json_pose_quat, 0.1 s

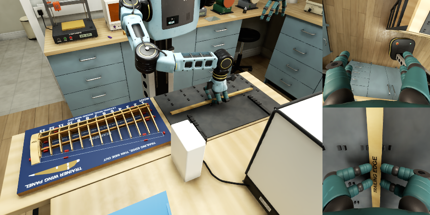R 457 -33 863, -1 0 -100, 98 -19 0, 14, tips 19 -15 108, 19 15 107, -19 14 108, -19 -15 109. L 303 506 1110, 0 0 -100, 0 -100 0, 112, tips 19 66 131, 19 -66 131, -19 -66 131, -19 66 131. Base. Camera 946 -637 1482, -64 40 -66, 55 83 -3
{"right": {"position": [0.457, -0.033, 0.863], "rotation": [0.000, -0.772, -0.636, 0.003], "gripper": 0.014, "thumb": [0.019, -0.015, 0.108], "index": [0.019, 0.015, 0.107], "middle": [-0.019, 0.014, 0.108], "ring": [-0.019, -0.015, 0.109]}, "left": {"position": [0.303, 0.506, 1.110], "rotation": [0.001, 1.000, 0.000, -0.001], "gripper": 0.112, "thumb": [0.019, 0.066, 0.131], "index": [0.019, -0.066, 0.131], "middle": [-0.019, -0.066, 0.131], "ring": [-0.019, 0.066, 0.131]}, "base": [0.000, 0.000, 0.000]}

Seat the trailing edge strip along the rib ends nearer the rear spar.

{"right": {"position": [0.456, -0.034, 0.883], "rotation": [0.000, -0.774, -0.633, 0.004], "gripper": 0.000, "thumb": [0.019, -0.012, 0.107], "index": [0.019, 0.013, 0.107], "middle": [-0.019, 0.012, 0.107], "ring": [-0.019, -0.011, 0.106]}}
